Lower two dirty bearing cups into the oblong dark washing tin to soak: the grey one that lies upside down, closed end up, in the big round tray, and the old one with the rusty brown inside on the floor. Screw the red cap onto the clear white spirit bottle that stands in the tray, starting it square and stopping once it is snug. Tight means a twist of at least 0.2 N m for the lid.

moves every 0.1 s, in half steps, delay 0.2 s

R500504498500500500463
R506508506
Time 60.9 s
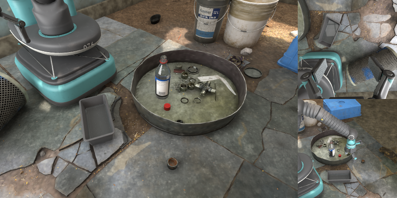C546 R410558346500600499434500425096e392459427

R517516517500502500500
R532528532500506500500
R547540549502508500500
R558548564502508500500
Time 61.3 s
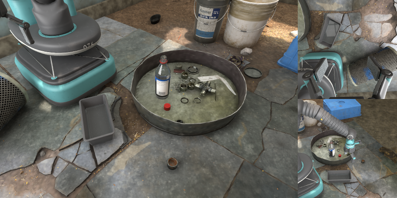C546 R412560349500600499433499425086e392459428

R564552568500508500500
R566552570500510500500
R566552570500512498500
R566552570500512498500
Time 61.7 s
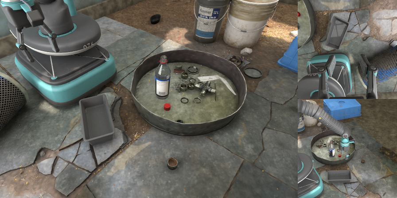C546 R426571365499600499428499431059e397458433

R566552570502512498500
R566552568502512498500
R566552568502512498500
R568552570502512498500
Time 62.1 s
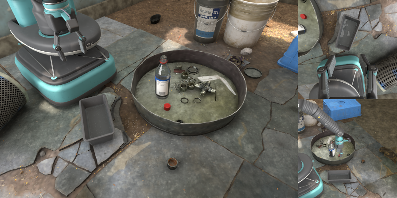C546 R439581378499600499423499437059e401458435

R568552568502512498500
R568550568500512498500
R568550568500512500500
R570552568502514498500
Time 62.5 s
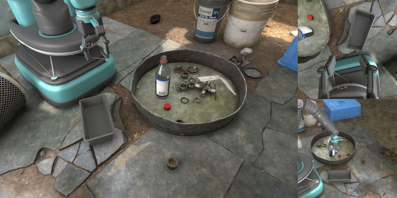C546 R453591394500600499417499444059e410459436

R570552568502514498500
R570550568502514498500
R570550568502514498500
R572552567502514498500
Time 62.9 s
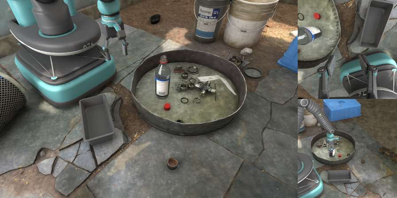C546 R469603411499600499411499453059e426464437

R572552569502514498500
R572550569502514498500
R572550567502516498500
R572550567502516498500
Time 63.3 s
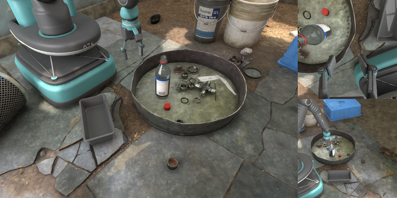C546 R482612424499600499408499462059e437469440

R572550567502516498500
R572550567500516498500
R574550567500516498500
R574552569502516498500
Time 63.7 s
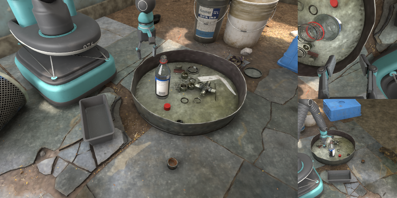C546 R497622439500600499404499473059e451478446

R572552569502516498500
R572552567502516500500
R572550567502516500500
R572552567502516498500
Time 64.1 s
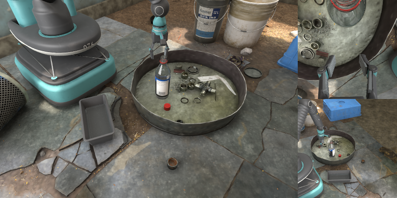C546 R514634455499600499401499486059e466491458

R570552566502518498500
R570554566502518498500
R570554566500518498500
R568556562500520498500
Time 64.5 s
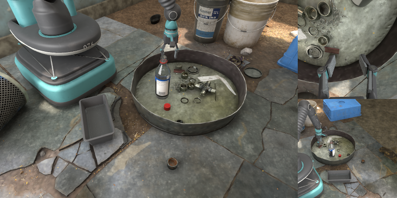C546 R527643468499600500400499498059e474501464

R563556558502522498500
R549550547502520498500
R532540530502516498500
R517526515500510500500
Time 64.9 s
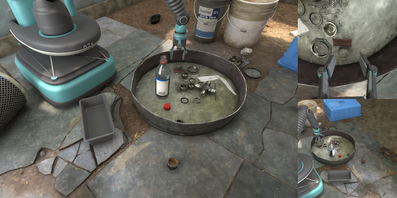C546 R541654482500600500401500513059e481517473

hold
R502504500502502498500
hold
hold
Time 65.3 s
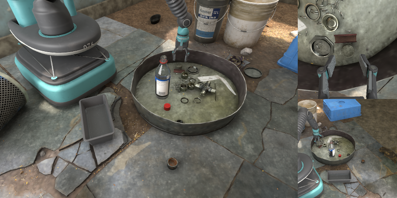C546 R544659485500600500402500519059e484524476

R498504500
R496518498
R496534496
R496552494
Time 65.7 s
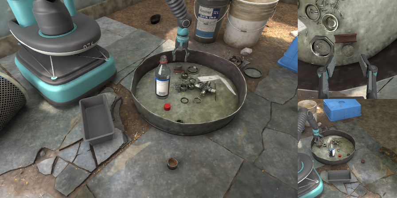C546 R544660485500600500402500519059e484525476

R496560496
R496552498
R498534498
R498518500
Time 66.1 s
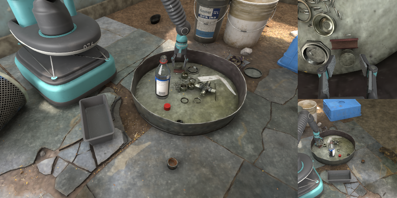C546 R543671484500600500402500519059e486533476

hold
R500502500
hold
R500502500500500500470
R498502500
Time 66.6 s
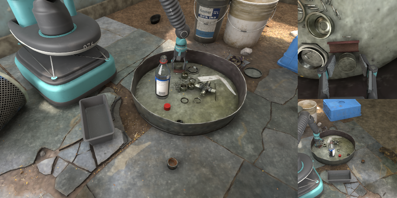C546 R543673484500600500402500519059e487535476

hold
hold
hold
hold
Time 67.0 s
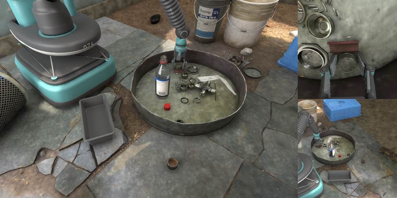C546 R543673484500600500402500519041e487535476

R500498500
R498484498
R494466496
R481442487
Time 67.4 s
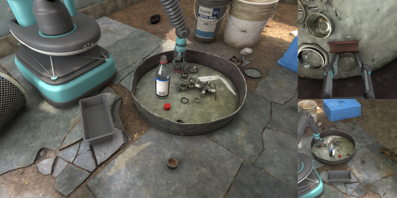C546 R543672484500600500402500519041e487535476

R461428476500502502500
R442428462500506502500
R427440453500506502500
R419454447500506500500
